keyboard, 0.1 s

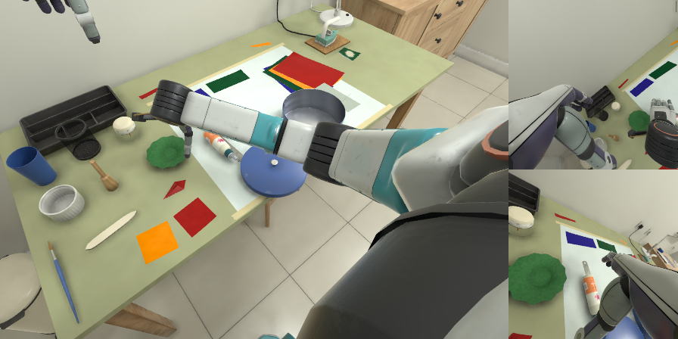R -166 527 499, 0 100 0, 4 0 100, 93, tips 15 -37 105, 21 130 99, 4 132 103, -12 132 99, -32 124 76. L -246 169 386, 0 100 0, 63 0 -78, 93, tips 15 10 122, 21 -103 119, 4 -105 123, -13 -106 119, -28 -102 98. Camera 639, 0 81 58, 100 0 0

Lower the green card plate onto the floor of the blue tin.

R> a23 f1 w4
